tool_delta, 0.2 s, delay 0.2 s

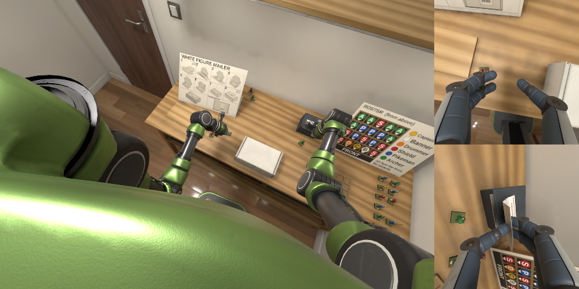R 554 817 449, 31 77 56, 37 -64 67, 0, tips 0 -2 142, 12 8 146, -12 9 146. L 23 829 429, 13 94 32, 93 0 -36, 34, tips 0 26 146, 12 -25 147, -12 -25 147. Base. Head 22 67. Camera 948, 0 92 39, 100 0 0

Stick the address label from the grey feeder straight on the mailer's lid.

R500509427489500500500t500519489i500478488m500477488 L500500500500500500501t500500500i500500500m500500500 B500500500
